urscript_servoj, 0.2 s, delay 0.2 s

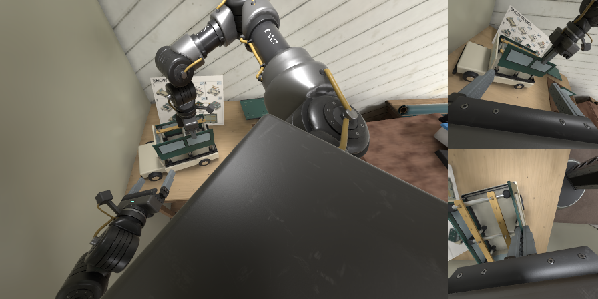R joints 104 42 -119 120 -68 2 107, 440 -289 276, -4 2 -100, -85 53 4, 3. L joints 21 19 -57 134 -22 -58 -113, 386 -68 317, 52 -77 -38, -68 -64 36, 110. Torso joints 926. Base. Head -52 57. Camera 93 -55 788, 33 -42 -84, -79 -62 0
servoj([1.8157, 0.7347, -2.0772, 2.0971, -1.1796, 0.0289, 1.8697]) # right
rq_move(247) # right
servoj([0.3715, 0.3319, -0.9992, 2.3408, -0.3766, -1.0046, -1.9685]) # left
rq_move(0) # left
set_torso([0.926])
set_base([0.000, 0.000, 0.0000])
set_head([-0.9076, 1.0026])

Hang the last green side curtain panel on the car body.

servoj([1.6834, 0.7250, -2.0974, 2.0304, -1.1175, -0.0834, 1.8114]) # right
rq_move(254) # right
servoj([0.3698, 0.3310, -0.9990, 2.3406, -0.3753, -1.0046, -1.9718]) # left
set_base([0.000, 0.000, -0.0002])
set_head([-0.9059, 1.0024])
